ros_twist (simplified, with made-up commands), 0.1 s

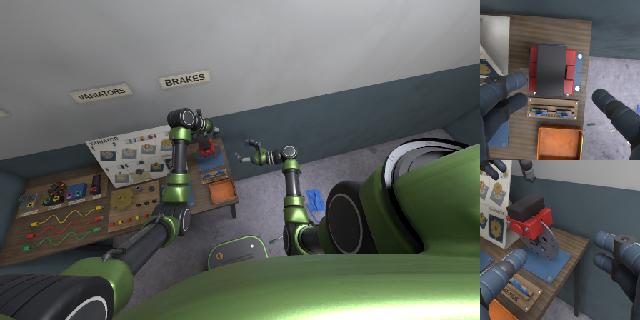R 555 -154 235, 78 54 -32, 57 -82 1, 66, tips 0 -42 145, 12 41 146, -12 41 146. L 647 5 279, 34 2 -94, -1 -100 -2, 65, tips 0 42 145, 12 -41 146, -12 -41 146. Base. Camera 99 -19 951, 48 -13 -87, -26 -97 0

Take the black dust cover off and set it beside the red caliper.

right_twist: {linear: {x: 0.000, y: 0.000, z: 0.000}, angular: {x: 0.00, y: 0.00, z: 0.00}}
right_gripper: {position: 0.066}
right_thumb: {thumb_x: 0.000, thumb_y: 0.000, thumb_z: 0.000}
right_index: {index_x: 0.000, index_y: 0.000, index_z: 0.000}
right_middle: {middle_x: 0.000, middle_y: 0.000, middle_z: 0.000}
left_twist: {linear: {x: -0.001, y: 0.003, z: -0.003}, angular: {x: 0.00, y: 0.00, z: 0.00}}
left_gripper: {position: 0.066}
left_thumb: {thumb_x: 0.000, thumb_y: 0.000, thumb_z: 0.000}
left_index: {index_x: 0.000, index_y: 0.000, index_z: 0.000}
left_middle: {middle_x: 0.000, middle_y: 0.000, middle_z: 0.000}
cmd_vel: {linear: {x: 0.000, y: 0.000}, angular: {z: 0.00}}
